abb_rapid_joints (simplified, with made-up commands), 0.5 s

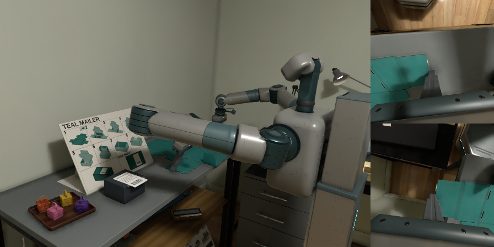R joints 104 50 -115 84 -80 78 -160, 667 -407 791, 0 -1 -100, -19 98 -1, 0. L joints 100 33 -106 124 -108 82 -76, 567 140 795, 33 9 -94, -20 98 2, 0. Torso joints 542. Camera -251 1096 1369, 60 -75 -27, -77 -63 5
T_ROB_R: MoveAbsJ [104.4,49.7,-114.7,84.1,-80.0,77.7,-159.6], v10, fine, tool0;
T_ROB_R: g_MoveTo 0.0;
T_ROB_L: MoveAbsJ [100.5,32.9,-106.0,123.6,-107.9,82.2,-75.8], v10, fine, tool0;
T_ROB_L: g_MoveTo 0.0;
Set_torso [542.2];

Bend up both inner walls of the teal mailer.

T_ROB_R: MoveAbsJ [107.3,49.5,-113.1,85.5,-78.3,81.1,-158.1], v80, fine, tool0;
T_ROB_L: MoveAbsJ [103.3,32.8,-103.2,123.1,-103.8,82.8,-77.3], v80, fine, tool0;
T_ROB_L: g_MoveTo 0.3;
